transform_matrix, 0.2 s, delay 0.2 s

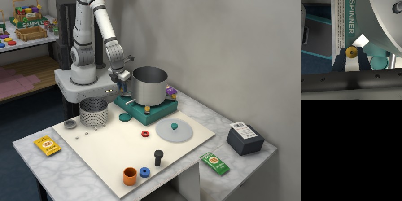R 387 96 121, -10 25 -96, 94 33 -1, 23. Base. Camera 1503 -464 872, -70 46 -55, 50 86 9
matrix: -0.318 0.943 -0.096 0.387 0.908 0.332 0.255 0.096 0.272 -0.007 -0.962 0.121; gripper: 0.023
base: 0.000 0.000 0.000

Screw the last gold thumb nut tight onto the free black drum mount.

matrix: -0.318 0.943 -0.096 0.387 0.908 0.332 0.255 0.095 0.272 -0.006 -0.962 0.116; gripper: 0.017
